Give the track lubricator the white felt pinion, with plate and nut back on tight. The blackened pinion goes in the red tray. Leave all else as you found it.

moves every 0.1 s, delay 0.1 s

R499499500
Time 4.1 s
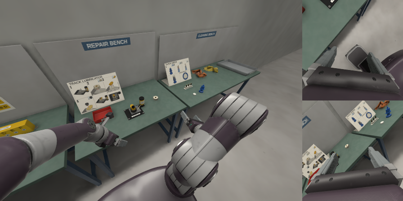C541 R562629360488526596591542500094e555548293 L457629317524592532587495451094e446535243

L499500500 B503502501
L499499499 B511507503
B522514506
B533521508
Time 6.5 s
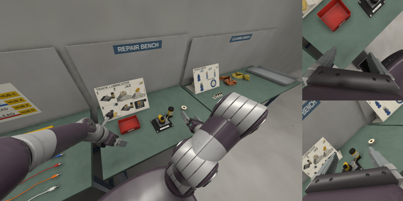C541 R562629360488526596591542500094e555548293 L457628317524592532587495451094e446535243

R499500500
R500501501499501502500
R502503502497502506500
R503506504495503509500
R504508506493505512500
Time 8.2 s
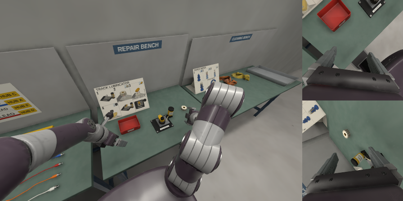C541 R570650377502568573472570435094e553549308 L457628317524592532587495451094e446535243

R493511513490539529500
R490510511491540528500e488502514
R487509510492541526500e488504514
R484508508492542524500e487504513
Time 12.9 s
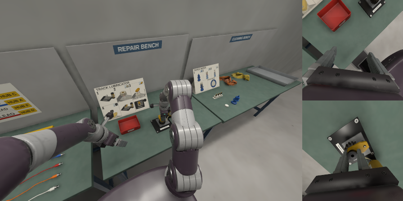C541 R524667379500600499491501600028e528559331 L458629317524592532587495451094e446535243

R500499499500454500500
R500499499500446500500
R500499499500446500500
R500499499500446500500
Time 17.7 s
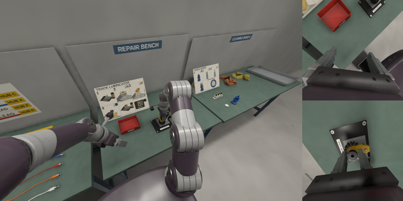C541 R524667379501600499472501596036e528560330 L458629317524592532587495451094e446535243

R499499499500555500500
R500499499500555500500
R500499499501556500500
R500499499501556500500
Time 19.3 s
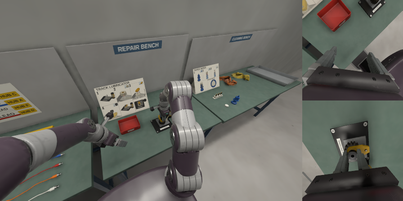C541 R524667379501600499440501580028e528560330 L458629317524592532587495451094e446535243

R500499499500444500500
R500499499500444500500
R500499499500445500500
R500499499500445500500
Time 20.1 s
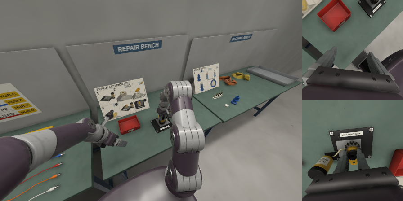C541 R524667379500600500420500440028e528560330 L458629317524592532587495451094e446535243

R500500499500445500500
R500500499500445500500
R500500499500445500500
R500500499500444500500
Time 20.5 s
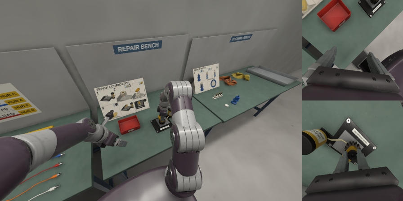C541 R524667379500600499501499400028e528560330 L458629317524592532587495451094e446535243

R500500499500444500500
R500500499500445500500e499498503 Le500501500
R500500499500445500500
R500500499500444500500
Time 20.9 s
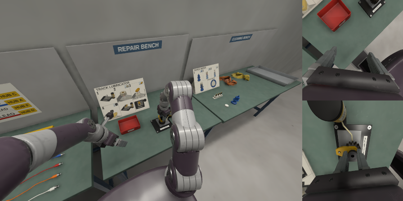C541 R524667379500600499568499426028e528560331 L458629317524592532587495451094e446535243

R500500499500448500500
R500500499500468500500
R500500499500488500500
hold
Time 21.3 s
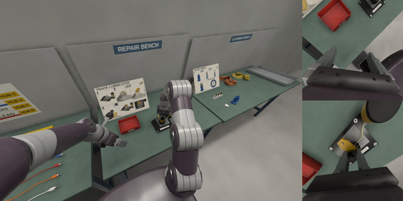C541 R524667379500600498599500488028e528560331 L458629317524592532587495451094e446535243

hold
R500500499500524500515
R500500499500547500508
R500500499500556500500
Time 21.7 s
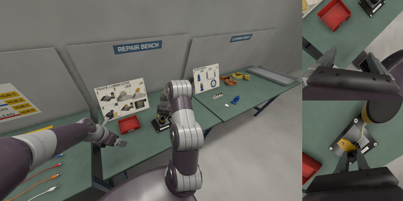C541 R524667379500600498597500476028e528560331 L458629317524592532587495451094e446535243

R499499499500556500500
R499498499500556499500
R500499499500556499500
R500499499500556500500
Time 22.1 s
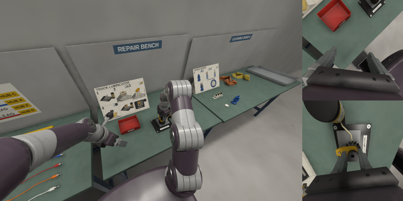C541 R524667379500600499547499412036e528560331 L458629317524592532587495451094e446535242

R500499499500555500500
R500499499500555500500
R500499499500556500500
R500499499500556500500
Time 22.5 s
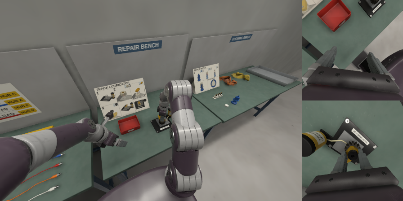C541 R524667379500600499466499406036e528560330 L458629317524592532587495451094e446535242

R500499499500555500500
R500499499501555500500
R500499499501555500500
R500499498500556500500
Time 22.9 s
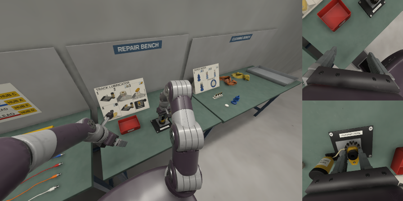C541 R524667379500600500407500463036e528560330 L458629317524592532587495451094e446535242

R500499498500556500500
R500499499500555500500
R500499499500555501500
R500499499500555501500
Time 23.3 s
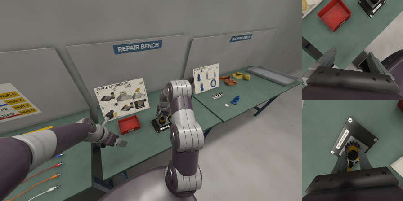C541 R524667379501600499410501544036e528560330 L458629317524592532587495451094e446535242

R500499499500556500500
R500499499500556500500
R499499499501555500500
R500498498501555500500
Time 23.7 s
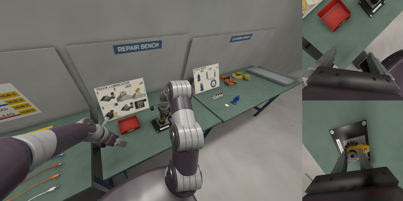C541 R524667379501600499483501598036e528560330 L458629317524592532587495451094e446535242

R500498498500555500500
R500499499500556500500
R500499499500556500500
R500499499500555500500
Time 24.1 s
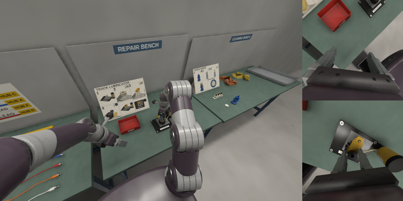C541 R524667379501600499562501579036e528560330 L458629317524592532587495451094e446535243

R500499499500548500464
R500499498500509500500
R500499498500467500500
R500499499500448500500
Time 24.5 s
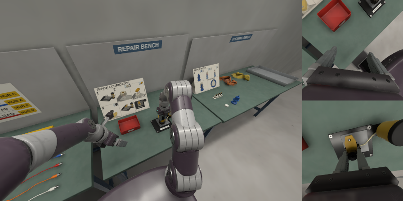C541 R524667379500600498589501545028e528560330 L458629317524592532587495451094e446535242

R500499499500444500500
R500499499500444500500
R500499499500444500500
R500499499500444500500
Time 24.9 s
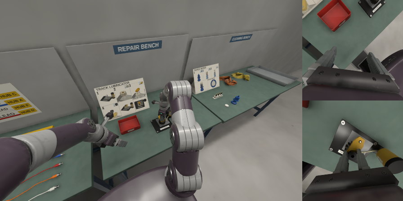C541 R524667379501600499529501596028e528560330 L458629317524592532587495451094e446535243

R500499499500445500500
R500499499500445500500
R500499500500445500500
R500499500500444500500
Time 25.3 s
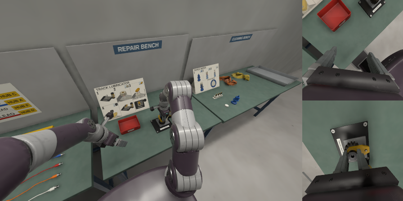C541 R524667379501600499440501580028e528560330 L458629317524592532587495451094e446535243

R500499500500444500500
R500499500500444500500
R500499500500445500500
R500499500500445500500
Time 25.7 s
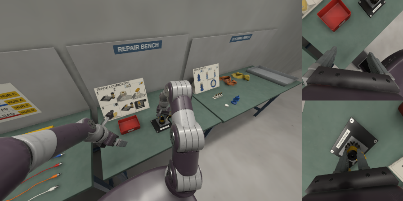C541 R524667379501600499402501519028e528560330 L458629317524592532587495451094e446535243

R500500500500445500500
R499500500500444500500
R499500500500444500500
R499500500500444500500
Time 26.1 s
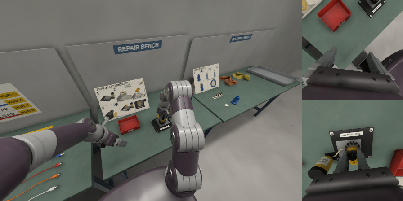C541 R524667379500600499427500432028e528560330 L458629317524592532587495451094e446535243

R499500500500445500500
R499500499500445500500
R499500499500445500500
R499500499500444500500
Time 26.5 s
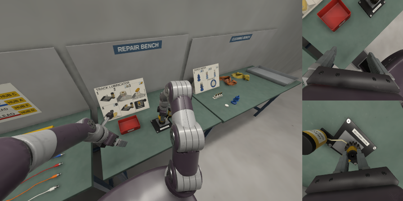C541 R524667379500600499491499400028e528560330 L458629317524592532587495451094e446535243

R499500499500444500500
R499500499500445500500
R499500499500445500500
R499500499500445500500
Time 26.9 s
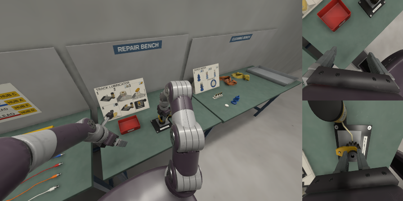C541 R524667379500600499568499427028e528560330 L458629317524592532587495451094e446535243

R499500499500448500500
R499500499500467500500
hold
hold
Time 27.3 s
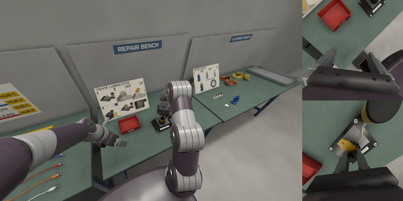C541 R524667379500600499599500487028e528560330 L458629317524592532587495451094e446535243

hold
R500500499500523500515
R500500499500547500508
R499500499500556500500
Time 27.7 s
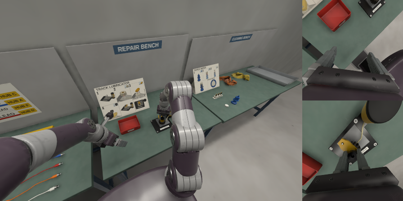C541 R524667379500600499597500476036e528560330 L458629317524592532587495451094e446535243

R499499499500556500500
R500499498500556500500
R500499498500556500500
R500499499500555500500
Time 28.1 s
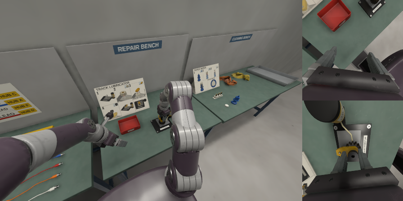C541 R524667379500600499547499412036e528560330 L458629317524592532587495451094e446535242

R500499499500555500500
R500499499500555500500
R500499499500555500500
R500499499500556500500e500497503 Le500501500
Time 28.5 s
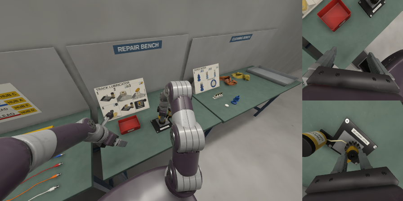C541 R524667379500600499466499406036e528560330 L458629317524592532587495451094e446535242

R500499499500556500500
R500499499500555500500
R500499499500555500500
R500499498500556500500
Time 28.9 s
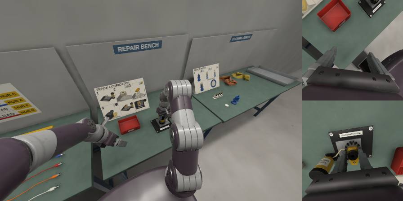C541 R524667379500600500407500462036e528559331 L458629317524592532587495451094e446535242

R500499498500556500500
R500498499501555500500
R500499499501555500500
R500499499500556500500
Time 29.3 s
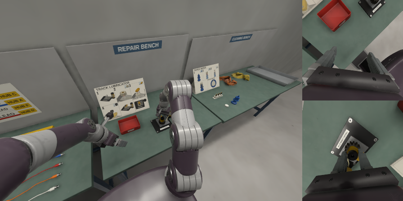C541 R524667379501600500415501553036e528559330 L458629317524592532587495451094e446535242

R500499499500555501500
R500499499501555500500
R500499499501555500500
R499498499500555500500
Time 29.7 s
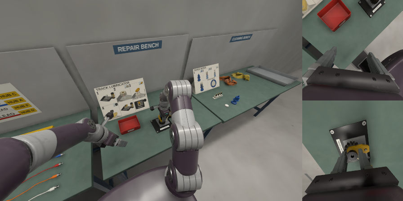C541 R524667379501600499472501596036e528560331 L458629317524592532587495451094e446535242

R500498499500556500500
R500499499500556500500
R500499499501555500500
R500499498501555500500
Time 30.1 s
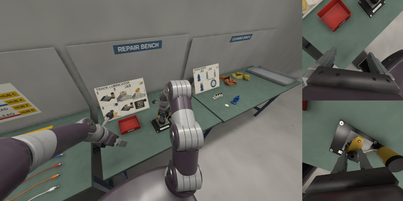C541 R524667379501600498562501579036e528560331 L458629317524592532587495451094e446535242

R499499498500548500464
R500499499500509500500
R500499499500468500500
R500499499500448500500
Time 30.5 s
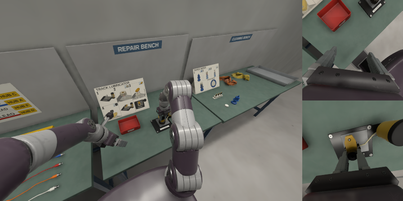C541 R524667379500600499589500545028e528560331 L458629317524592532587495451094e446535242

R500499499500444500500
R500499499500444500500
R500499499500444500500
R500499499500444500500
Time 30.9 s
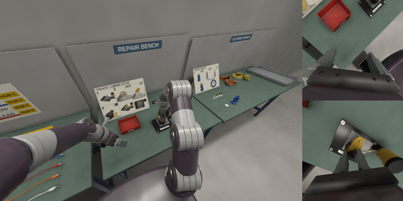C541 R524667379501600499530501596028e528560330 L458629317524592532587495451094e446535242

R500499499500444500500
R500500499500445500500
R500500499500445500500
R500500499500444500500
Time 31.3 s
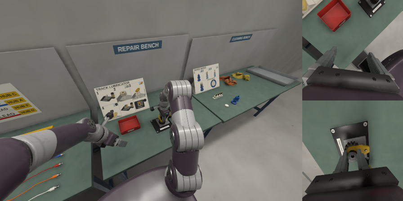C541 R524667379501600499449501586028e528560330 L458629317524592532587495451094e446535242

R500500499500444500500
R500500499500445500500
R500500499500445500500
R500500499500444500500
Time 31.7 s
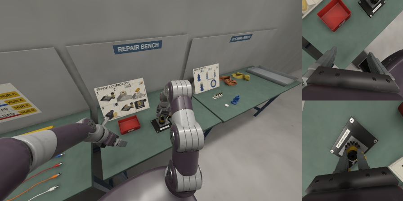C541 R524667379500600500402500519028e528559330 L458629317524592532587495451094e446535243

R500500499500444500500
R500500499500445500500
R500500499500445500500
R500500499500445500500
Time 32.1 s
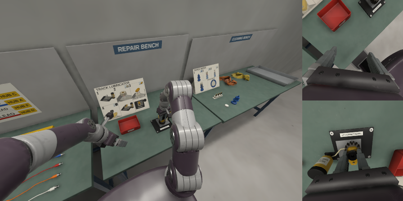C541 R524667379500600500420500440028e528560330 L458629317524592532587495451094e446535243

R499500499500445500500
R499500499500444500500
R500500499500444500500
R500500499500445500500
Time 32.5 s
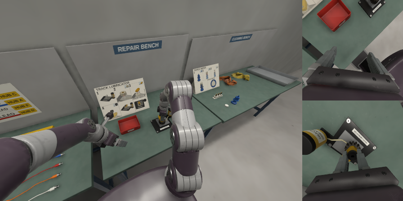C541 R524667379500600499502499400028e528560330 L457629317524592532587495451094e446535243

R500500499500445500500
R500500499500444500500
R500500499500444500500
R500500499500444500500
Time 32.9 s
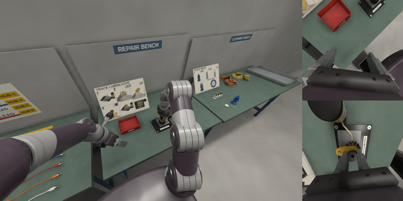C541 R524667379500600499575499434028e528560330 L458629317524592532587495451094e446535243

R500500499500448500500
R500500499500468500500
R500500499500489500500
hold
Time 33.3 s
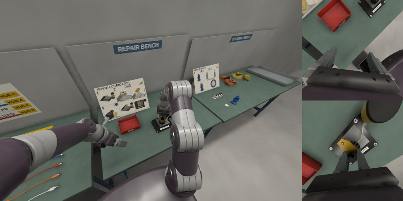C541 R524667379500600498599500488028e528560330 L458629317524592532587495451094e446535243

hold
R500499499500500500514
R500498499500504500508
R500498499500522500500
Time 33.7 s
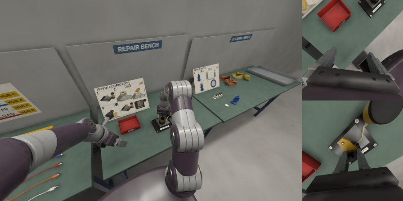C541 R524667379500600498599500489042e528560330 L458629317524592532587495451094e446535242

R499498499500542500500
R499498499500551500500
R500499499500552500500
R500499499500552500500
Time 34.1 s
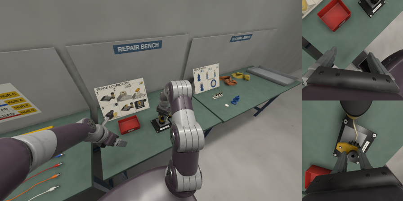C541 R524666379500600498581499441036e528560330 L458629317524592532587495451094e446535242

R500499499500551499500
R500499499500551499500
R500499499500552500500
R500499499500552500500
